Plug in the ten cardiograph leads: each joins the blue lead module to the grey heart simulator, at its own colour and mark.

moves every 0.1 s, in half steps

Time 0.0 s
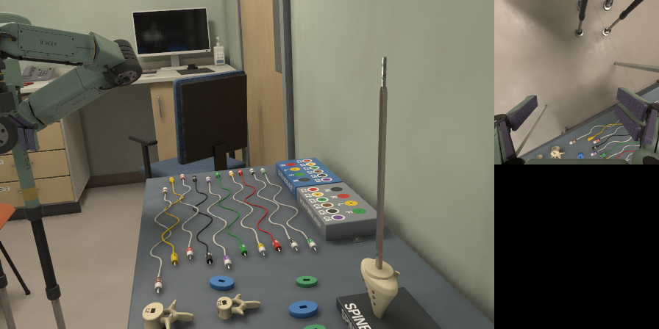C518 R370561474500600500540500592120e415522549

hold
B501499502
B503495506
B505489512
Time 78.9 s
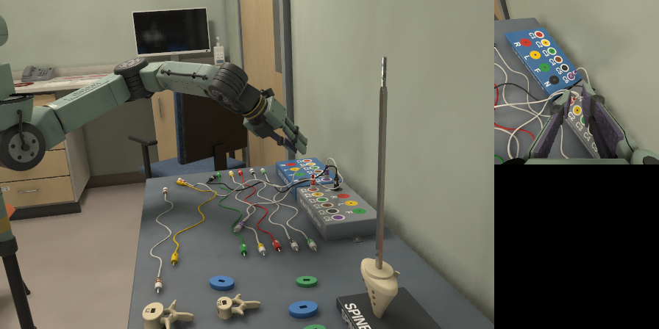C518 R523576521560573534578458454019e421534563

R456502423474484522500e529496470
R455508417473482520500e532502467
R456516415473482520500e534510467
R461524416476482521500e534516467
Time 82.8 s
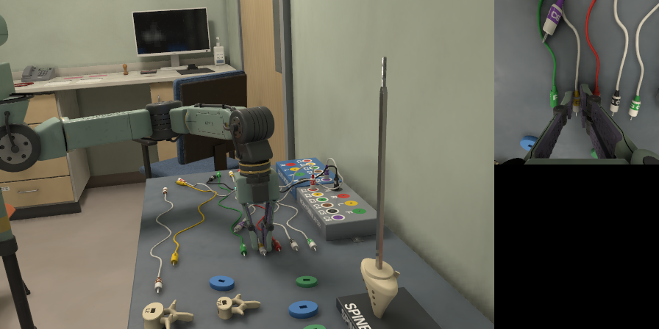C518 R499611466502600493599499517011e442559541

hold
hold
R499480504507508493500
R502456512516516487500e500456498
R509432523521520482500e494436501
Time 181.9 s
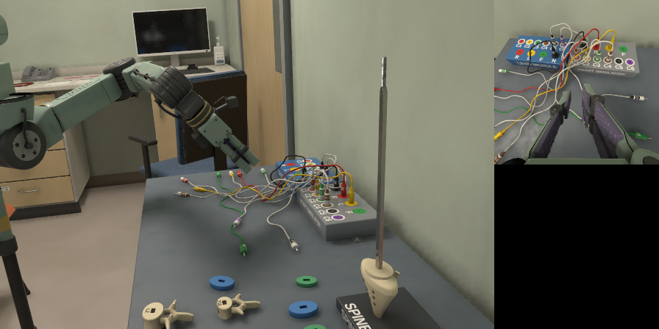C518 R491580509557579523530506405019e411534571

R425520552497514537500
R424522556497516535500
R422526558498518533500
R423530562500520533500e427518535
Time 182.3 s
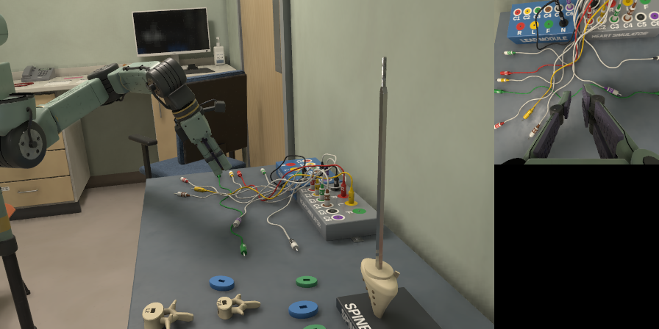C518 R474585521538591516515511402019e397538581

R427532564500522533500e422504530
R431532561500524531500e429504522
R436530560500526529500e435516521
R442530556499528527500e442522518
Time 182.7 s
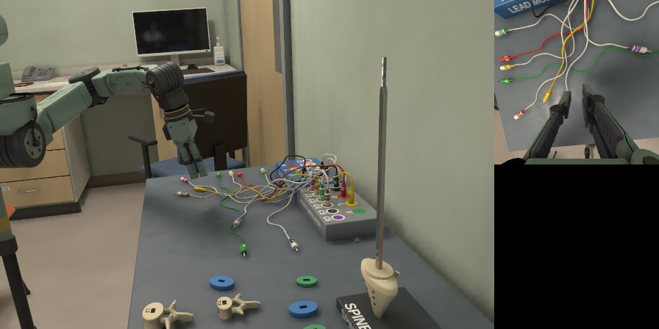C518 R460592534520597511494512401019e381541587

R451532551499528525500e454522513
R454532548497530525500e463522509
R463528540496530523500
R472528532496530521500
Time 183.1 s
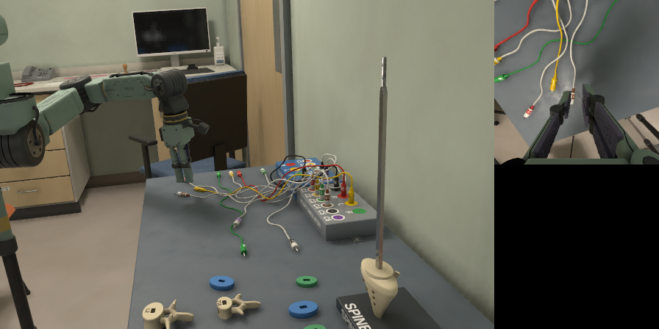C518 R450598544505600505470507405019e372546589

R482528522496530521500
R491524514496528521500
R495514507496518513500
hold
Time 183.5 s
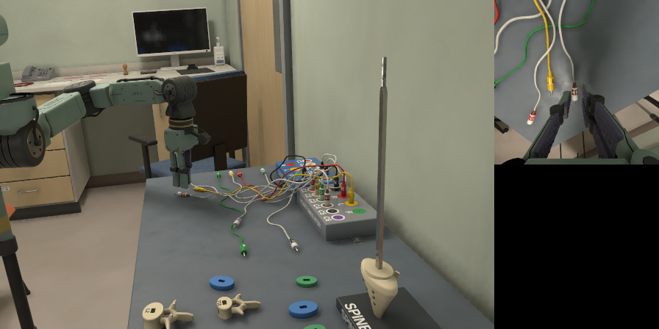C518 R448602547494600502454499411019e373549589

hold
hold
R505522503502498502500
R505542505502496502500e504512501
